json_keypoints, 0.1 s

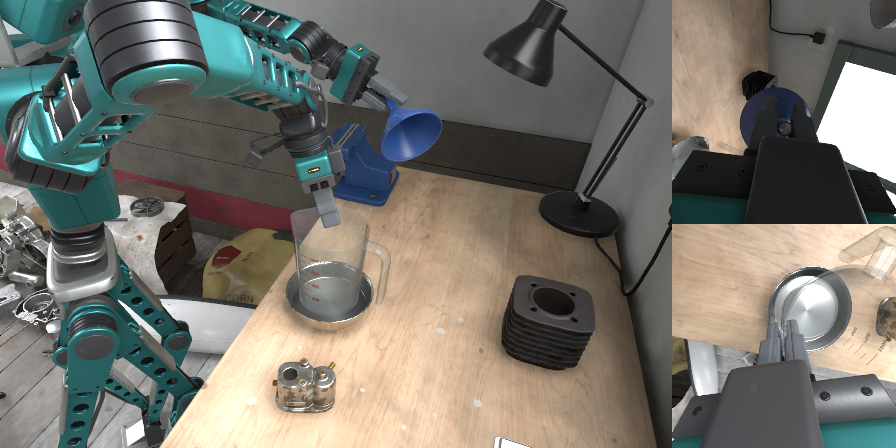R 416 -300 154, 21 -20 -96, -33 -94 12, 8. L 604 -176 275, 54 -75 -39, 22 -33 92, 18. Camera 144 -883 600, 36 73 -58, 91 -42 2
{"right": {"points": [390.3, -276.7, 268.7, 420.4, -287.4, 152.2, 411.2, -313.6, 155.6]}, "left": {"points": [539.7, -86.4, 322.3, 608.6, -182.0, 292.7, 600.1, -169.6, 257.5]}}

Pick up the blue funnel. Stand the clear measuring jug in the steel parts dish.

{"right": {"points": [390.2, -276.1, 259.1, 419.8, -288.4, 142.8, 411.5, -311.9, 145.9]}, "left": {"points": [539.6, -86.4, 322.6, 607.6, -180.8, 289.6, 600.7, -170.8, 261.2]}}
